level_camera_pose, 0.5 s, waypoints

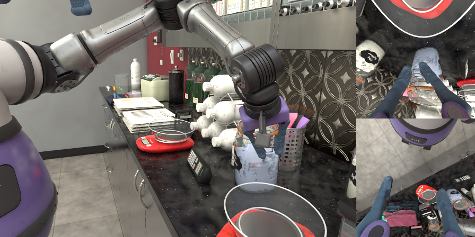R -158 -52 348, 0 100 0, 42 0 91, 100. L 202 217 560, 32 86 40, -95 30 10, 19. Camera 354, 0 26 97, 100 -1 0
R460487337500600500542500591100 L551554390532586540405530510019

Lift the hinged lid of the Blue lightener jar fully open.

R461487337 L551555390532586539405531510050
